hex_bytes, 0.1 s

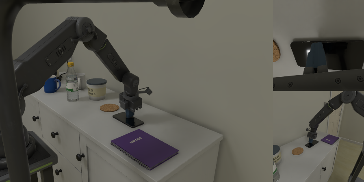R -18 439 962, -1 96 27, 70 20 -69, 0. Camera 464, 1 32 95, 100 -3 0

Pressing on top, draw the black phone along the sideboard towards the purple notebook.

7437FA7DF800800800FF9
